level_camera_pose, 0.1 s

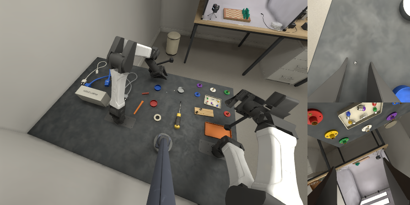R 432 495 266, 19 56 81, -89 -25 38, 75. L 96 589 568, 49 87 -7, -19 3 -98, 34. Camera 628, 0 87 50, 100 0 0
R608624316519556581411475538075 L524647392549587493481503402034

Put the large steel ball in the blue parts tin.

L524647392549587494481504402019
